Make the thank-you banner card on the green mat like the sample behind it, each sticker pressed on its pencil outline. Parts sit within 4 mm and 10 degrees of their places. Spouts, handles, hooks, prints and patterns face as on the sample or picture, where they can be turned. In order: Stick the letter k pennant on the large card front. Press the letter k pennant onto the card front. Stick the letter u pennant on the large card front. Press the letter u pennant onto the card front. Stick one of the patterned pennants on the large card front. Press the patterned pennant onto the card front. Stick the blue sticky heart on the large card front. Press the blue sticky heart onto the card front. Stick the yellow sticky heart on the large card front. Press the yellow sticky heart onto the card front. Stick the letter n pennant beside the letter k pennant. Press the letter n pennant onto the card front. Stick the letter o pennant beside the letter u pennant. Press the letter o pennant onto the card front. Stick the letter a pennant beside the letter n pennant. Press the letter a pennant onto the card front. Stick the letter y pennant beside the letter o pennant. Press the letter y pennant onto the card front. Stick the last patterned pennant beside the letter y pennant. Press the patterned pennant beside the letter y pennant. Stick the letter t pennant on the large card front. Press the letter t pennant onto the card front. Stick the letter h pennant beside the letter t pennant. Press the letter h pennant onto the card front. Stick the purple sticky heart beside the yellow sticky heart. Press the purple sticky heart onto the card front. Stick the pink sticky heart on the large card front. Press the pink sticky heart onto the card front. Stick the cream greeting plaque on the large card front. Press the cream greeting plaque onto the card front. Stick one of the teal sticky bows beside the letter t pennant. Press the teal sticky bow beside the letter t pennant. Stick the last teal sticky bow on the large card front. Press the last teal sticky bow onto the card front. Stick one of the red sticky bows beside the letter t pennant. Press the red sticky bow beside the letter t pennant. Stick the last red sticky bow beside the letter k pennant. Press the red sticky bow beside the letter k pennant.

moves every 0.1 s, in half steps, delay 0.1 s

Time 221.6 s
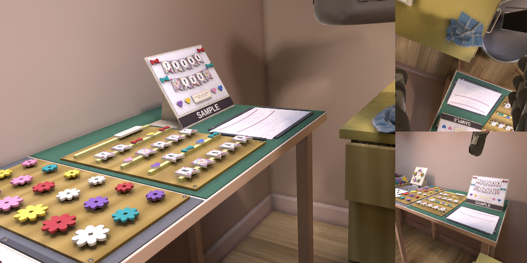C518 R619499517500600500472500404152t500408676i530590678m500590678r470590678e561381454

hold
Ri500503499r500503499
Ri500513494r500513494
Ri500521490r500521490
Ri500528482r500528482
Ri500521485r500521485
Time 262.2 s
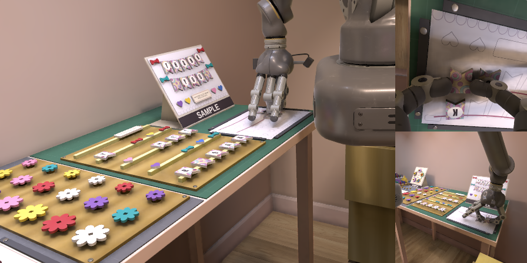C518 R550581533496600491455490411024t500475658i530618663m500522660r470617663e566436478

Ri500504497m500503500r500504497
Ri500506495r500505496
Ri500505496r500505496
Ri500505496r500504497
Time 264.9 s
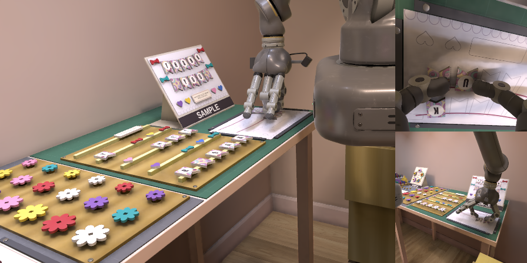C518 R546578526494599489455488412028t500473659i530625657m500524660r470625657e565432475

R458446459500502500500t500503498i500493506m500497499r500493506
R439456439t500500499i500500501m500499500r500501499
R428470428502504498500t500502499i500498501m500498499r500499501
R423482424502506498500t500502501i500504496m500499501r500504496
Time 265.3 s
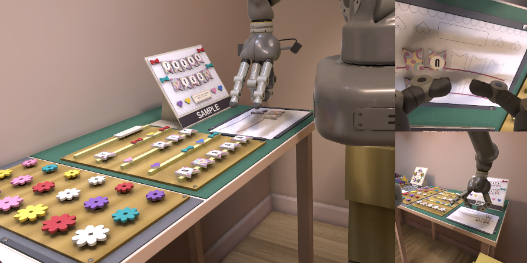C518 R536568516494599490454488412024t500475657i530621660m500521659r470622660e562424464

R423492422504506498500t500501500i500502499m500498500r500501499
R423496422504506498500t500501499i500497503m500497499r500496503
R421500423504508498500t500501500i500501499m500499500r500501499
R421502423506508497500m500501500r500502498
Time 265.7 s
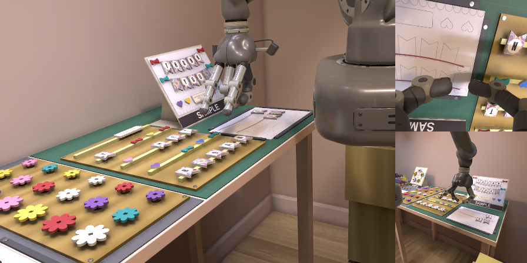C518 R518566498496600494449492414020t500476657i530622659m500519659r470621659e554419453

R423506422506508495500r500504497
R425510424504508496500i500502498m500501501
R432518434504506498500
R443526445504506500500
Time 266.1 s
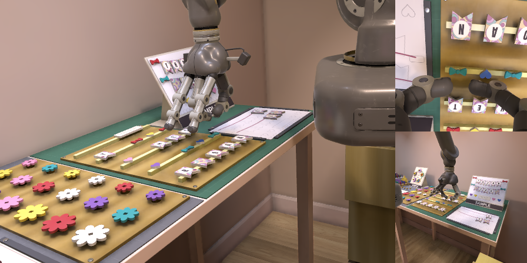C518 R501568482499600498443498418021t500477658i530624657m500521660r470625656e545417445

R465526463502504500500
R483524483
R494514497500500500500
hold
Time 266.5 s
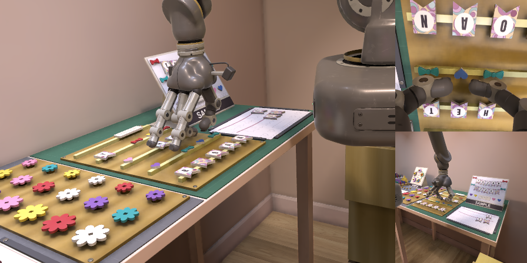C518 R495573475500600500441500419021t500477658i530624657m500520660r470625657e536420443

hold
hold
R502508500
R500518500
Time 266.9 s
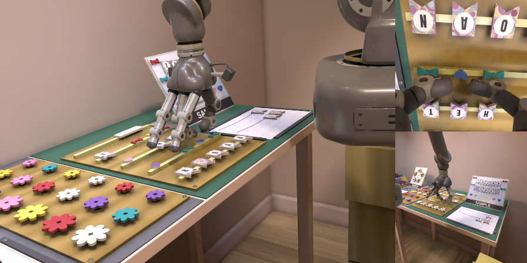C518 R495573475500600500441500419021t500477658i530624657m500520660r470625657e536420444

R500520502
R500518502
R500512500
R500508500
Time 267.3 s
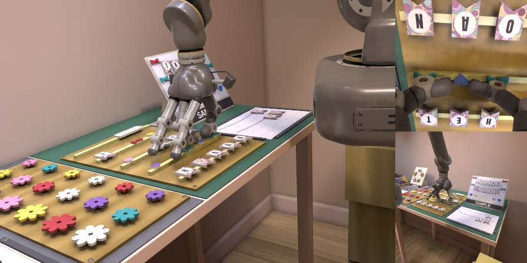C518 R495578475500600500441500419021t500477658i530624657m500520660r470625657e534422446

hold
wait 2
Rt500505500m500495500
hold
hold
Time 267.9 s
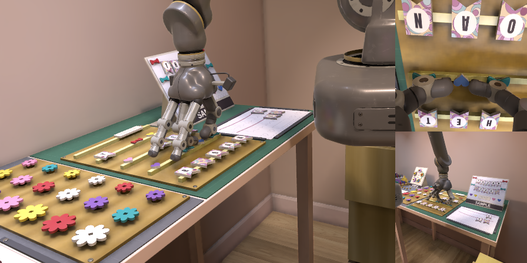C518 R495578475500600500441500419019t500478658i530624657m500520660r470625657e533423446

Rt500499500i500500501m500498499r500499501
Rt500501498i500497503m500495497r500496503
Ri500495504r500495505
Rt500503499i500493506m500494498r500494505
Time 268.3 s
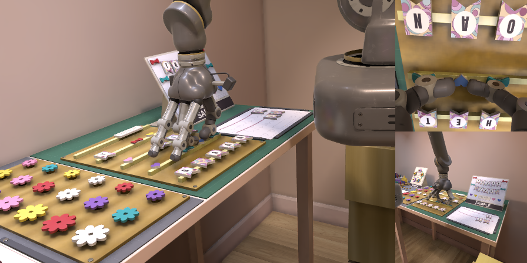C518 R495578475500600500441500419015t500480658i530624657m500518660r470624658e533423446

R500498500i500492506m500495498r500493506
R500496500498502502500r500495504
R500496502t500504498i500494505m500494497r500496503
R502496502498500502500i500494504m500493497r500497502
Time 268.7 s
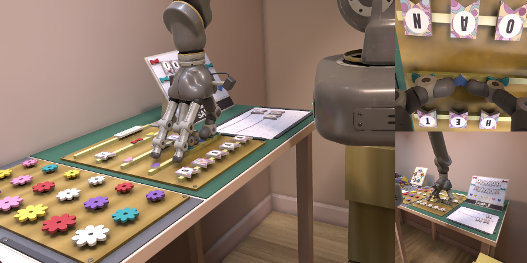C518 R495578475499600499441499419014t500480658i530616664m500517660r470616664e533422447

R500496500t500505497i500494504m500491496r500496502
R500496500r500495503
R500498500498500500500t500506498i500494504m500493497r500493504
Rt500506498i500492505m500493497r500492505
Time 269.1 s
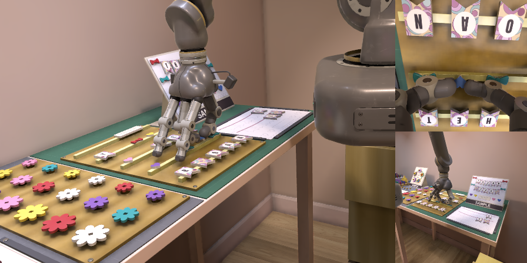C518 R495577475498600498441498419009t500481657i530609668m500514659r470611667e535422447

Rt500505498i500492505r500492505
Rt500504498i500493503m500495498r500492505
R500496500t500502499i500496502m500498499r500492504
R500490500t500501499i500499500m500499500r500498501
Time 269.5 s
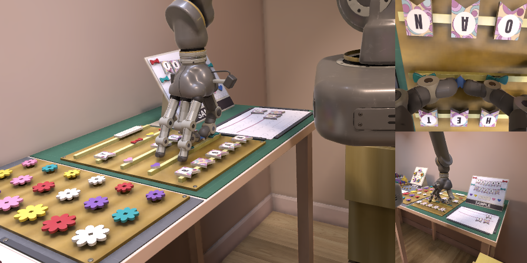C518 R495577475498600498441497419007t500483657i530601673m500513659r470603672e535422448

R504480504i500505497m500499500r500504498
R513468509i500509495m500499500r500510495
R530462523t500501500i500511493r500511493
R552464542i500511493m500499499r500511493
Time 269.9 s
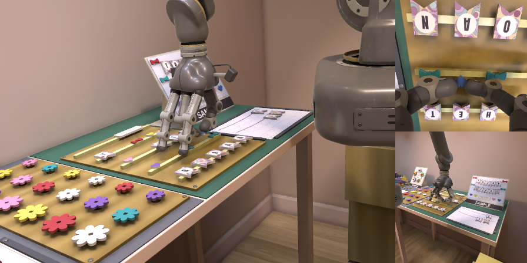C518 R496573476498600498441497419010t500482657i530603672m500515661r470604672e538420446

R569472554t500501500i500510494r500509494
R578482562t500500499i500508495r500508494
R580490563498500500500i500506496r500506496
R582496565t500501499r500504497
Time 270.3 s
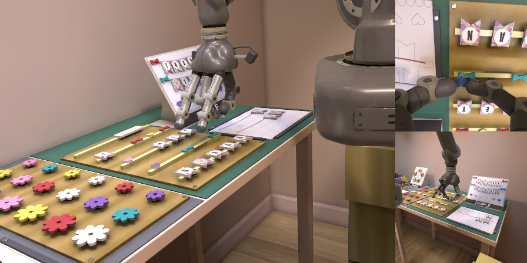C518 R510566487498600498441497419012t500482658i530617664m500516661r470615665e549417446

R582500565t500502499i500501499m500496498r500501499
R580500565500500500500t500503499i500499501r500498501
R580500565498500502500i500497502r500497503
R582500565i500496503r500494504
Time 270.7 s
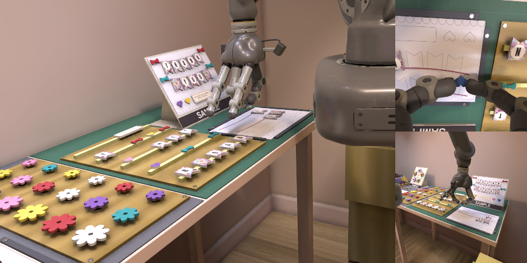C518 R528566502497600496441495419012t500481658i530619662m500516661r470618663e557418452

R582502563i500498502r500493505
R580504563500500500500i500496503r500496503
R580510563i500497502r500497502e526522540
R580518563498500500500i500498501e524526544
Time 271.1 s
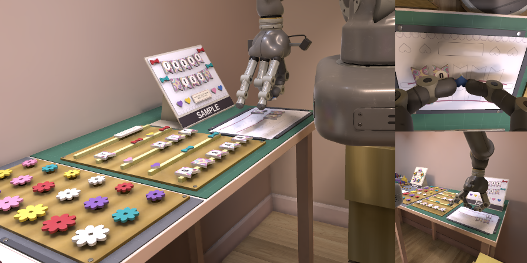C518 R546566516496600495441493419011t500482658i530615665m500516661r470612667e565421459

R571528556i500499501
R556538545i500498501
R539540531
R517532515500500500500i500500499
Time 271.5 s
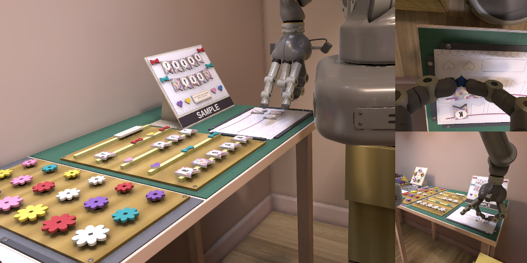C518 R561572528495600493442492419011t500482658i530613667m500516661r470610668e570428470

R504520504i500499501
R500508500502500500500
hold
hold
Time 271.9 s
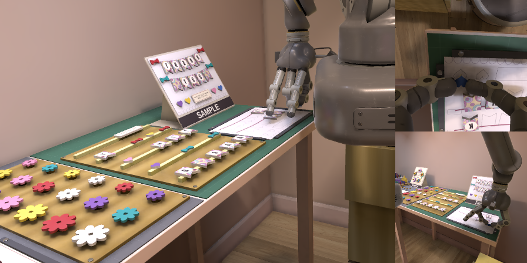C518 R564577530495600493442492419011t500482658i530611668m500516661r470610668e572431474

Ri500501499m500495498
R500502500
R500506500
R500510500t500502499i500499500m500497498
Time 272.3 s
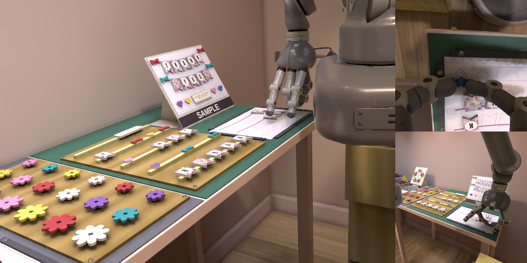C518 R564577530495600494442492419011t500482658i530611668m500515661r470610668e572431474

R500512500i500499500r500501499
R500514500i500501499m500498499r500502498
R500510500t500501499i500504498r500504498
R500506500i500504497r500504498
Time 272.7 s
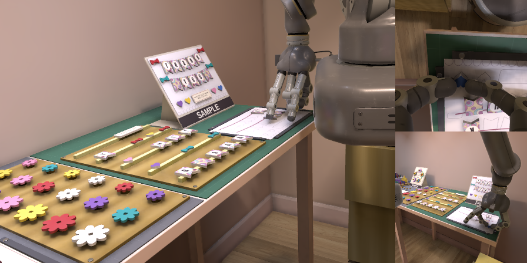C518 R564580530495600494442492419011t500482658i530610668m500515660r470610668e572432475

Ri500503498r500503498
Ri500501499m500498499
Rt500501500i500500501m500499500r500499500
Rt500499500i500499501m500501500
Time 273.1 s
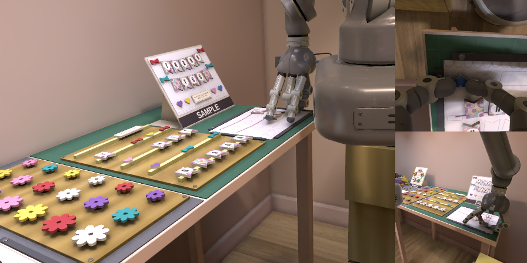C518 R564581531495600494442492419011t500481658i530614665m500516661r470614666e572433476

Rt500498500m500502500r500500501
Rt500496500m500503500
Rt500495500m500504499
Rt500497500i500506496m500504499r500504496
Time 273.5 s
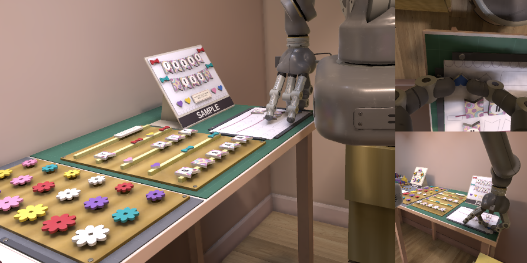C518 R564581531495600494442492419015t500479658i530613666m500518661r470615665e572433476

Ri500509493r500507494
Rt500499500i500509493r500509493
Ri500506494r500507494
Ri500504496r500504496
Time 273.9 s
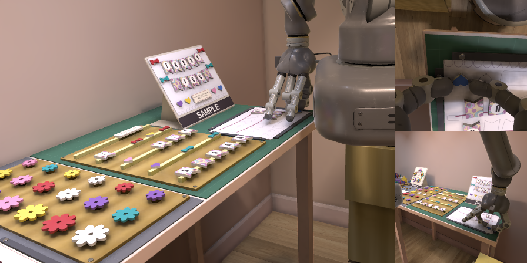C518 R564581531495600494442492419022t500477658i530620661m500521660r470620661e572433476

Rr500502498
Ri500505496
Ri500505496r500501499
hold
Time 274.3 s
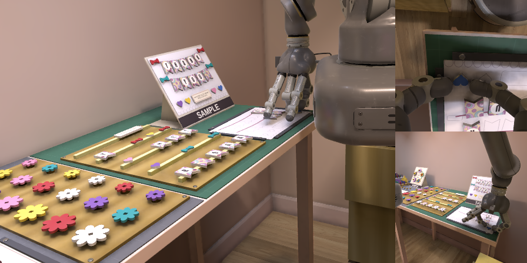C518 R564581531495600494442492419022t500476658i530620661m500522660r470624657e572433476

R500498500i500503497
R500492500498500502500
R500486498496500502500
R493488487494500503500
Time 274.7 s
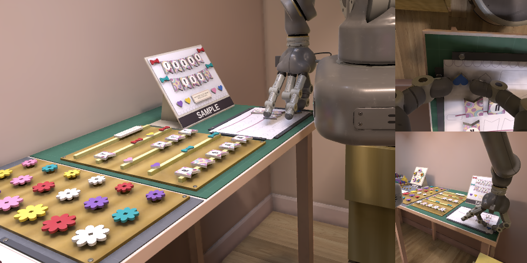C518 R564581530495600493442492419022t500476658i530624658m500522660r470624657e572433475

R486492475494500505500
R486500473
R490506477
R493512487498500500500
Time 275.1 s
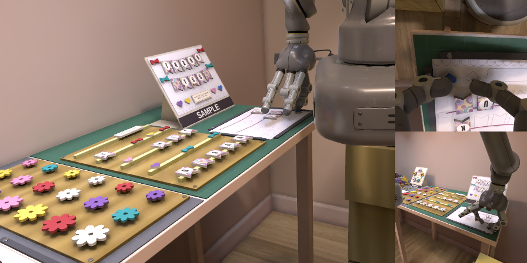C518 R562578526492599490442487420022t500476658i530625657m500522660r470624657e573431474

R498512496
R500512500
R500514500
R500514498
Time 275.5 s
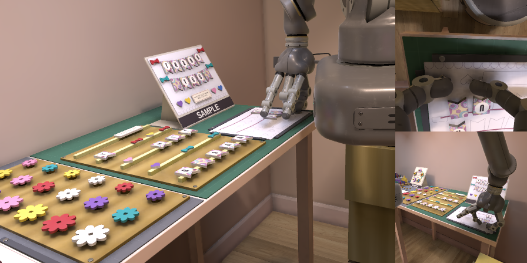C518 R561580525492599490442487420021t500477657i530625657m500522660r470624657e573432474

Rt500498503
R498510496t500497504
hold
R498508496t500496505
R498498496
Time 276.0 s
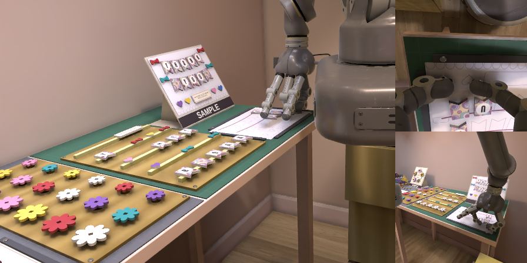C518 R561581525493599490442488420020t500478655i530625657m500522660r470624657e572432475

R498486496t500497504m500499500
R493466491t500500501
R486448479
R468448455
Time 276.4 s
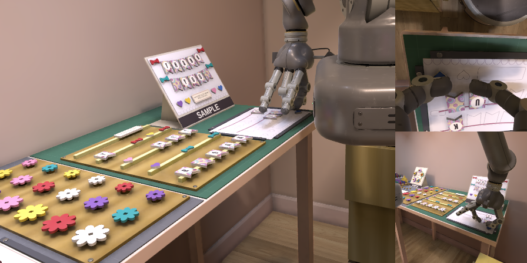C518 R560575523492599489442487420022t500476659i530625657m500521660r470624657e572429472

R452456434500500500500t500501499
R441470421
R438482415500500500500
R438492413500500498500
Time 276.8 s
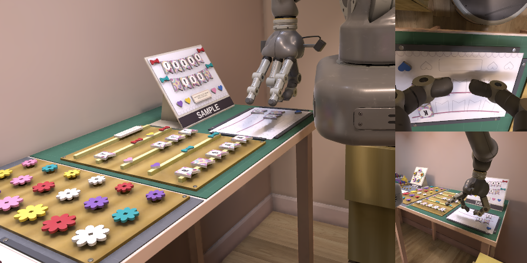C518 R549567508492599490442488420021t500477658i530625657m500521660r470624657e568420459

R436496415502500498500
R434498415
R435500417502500498500
R429500424
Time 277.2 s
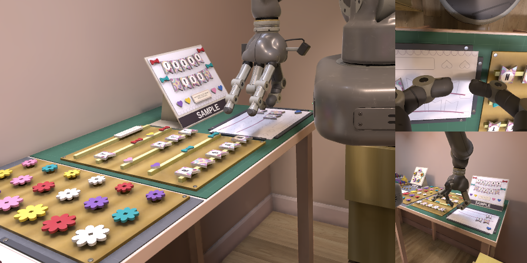C518 R535566489494600492441490420021t500477658i530625657m500521660r470624657e563415447

R420500431502500500500
R413500441502500500500
R406500456502500498500
R400500479502500498500
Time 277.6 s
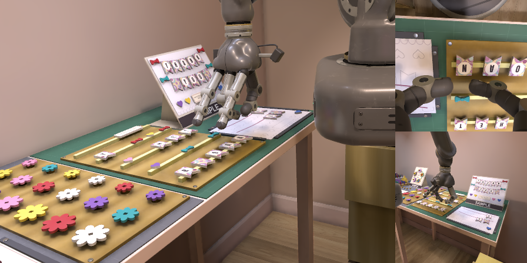C518 R517566475496600494441493420021t500477658i530625657m500521660r470624657e555413440

R398500501502500498500
R400500523502498500500
R403500541504498500500
R408502554
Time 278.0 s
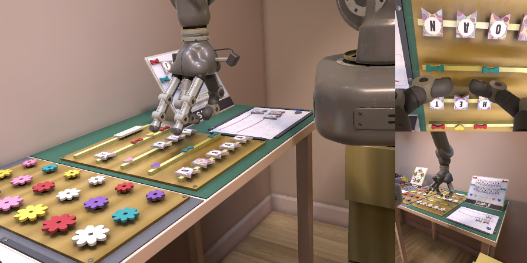C518 R494566477498600497441496419021t500477658i530625657m500521660r470624657e544417443

R413502560502500500500
R415506562504500500500
R417510559504500500500
R424520553
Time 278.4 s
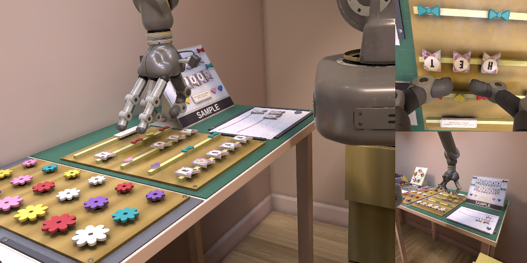C518 R475567490499600498441498419021t500477658i530625657m500521660r470624657e532425450

R440526545502500500500
R464526527
R483522512
R494512503502500502500
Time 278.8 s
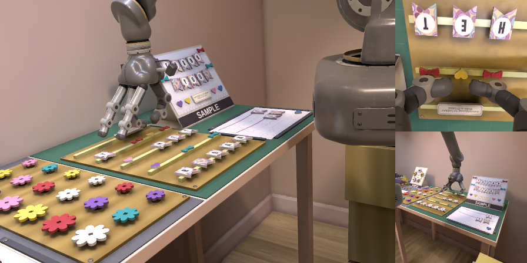C518 R464572498501600499441499419021t500477658i530625657m500521660r470624657e522435457

hold
hold
R502500500
hold
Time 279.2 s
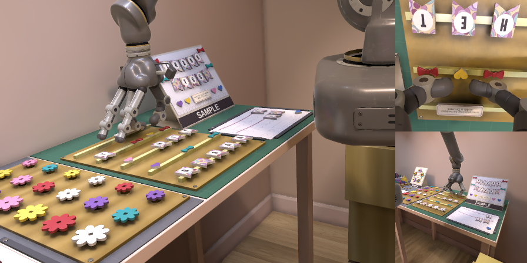C518 R463573498500600500441500419021t500477658i530625657m500521660r470624657e521436458

R500500500
R500504500
R500512500
R500518500
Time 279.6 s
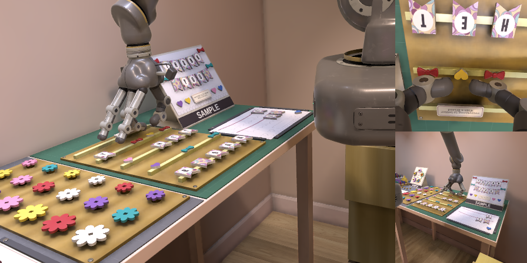C518 R463574498500600500441500419021t500477658i530625657m500521660r470624657e521436458

R500520498
R500516500
R500510500
hold
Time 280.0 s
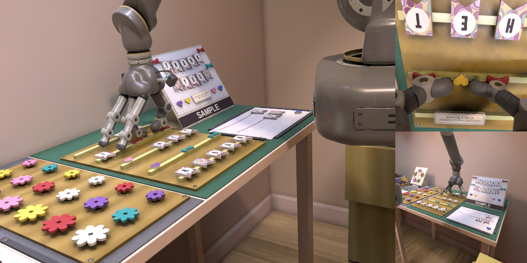C518 R463578498500600500441500419021t500477658i530625657m500521660r470624657e520438459

R502502500
Rt500504500m500496500
Rm500495500
Rt500504500m500495500
Rt500499500m500499499
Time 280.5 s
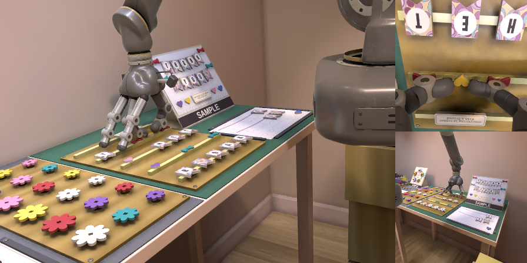C518 R463578498500600500441500419016t500479658i530625657m500519660r470624657e520438459

Rt500501499i500497503m500496498r500498502
Ri500494506r500496503
R500500500t500502499i500493506m500495498r500495504
Ri500496503r500495504
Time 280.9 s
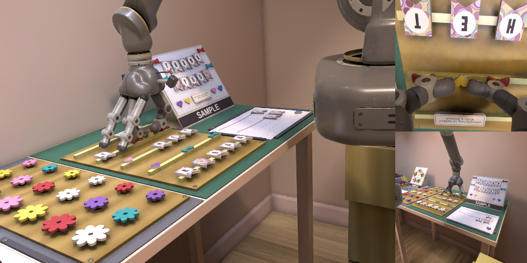C518 R463578498500600500441500419015t500480658i530623658m500518660r470623658e520438459

R500498500t500503499i500499501m500494498r500496503
R500496500498500502500t500503498i500501499r500496503
R500496502t500504498i500501499m500493497r500495504
R500496502498500502500t500505497i500499501m500492496r500495504
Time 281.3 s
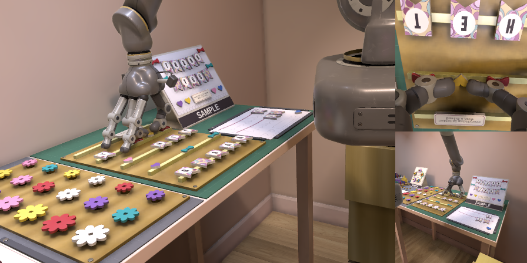C518 R463578498499600499441499419014t500480658i530616664m500517660r470617662e520438459

R500496500i500496503m500491495r500495504
R502498500498500500500t500506498i500494504m500492497r500493505
Rt500506498i500495503r500492505
R500500500i500494504r500492505
